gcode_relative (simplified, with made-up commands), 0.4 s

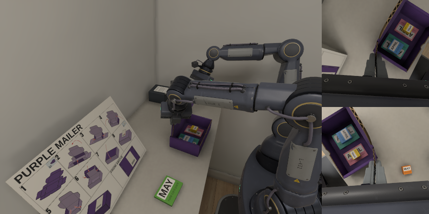R 503 -161 172, 23 39 -89, 90 -44 3, 2. L 497 96 173, 25 -38 -89, -87 -49 -3, 2. Base. Camera 261 641 628, 40 -74 -54, -88 -48 0

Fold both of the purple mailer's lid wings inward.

T1 G91 G1 X-13.8 Y14.0 Z-1.2 A0.8 B0.5 C-33.4 S0.5
T2 G91 G1 X-12.6 Y-14.5 Z-0.6 A-0.8 B0.2 C33.0 S0.5
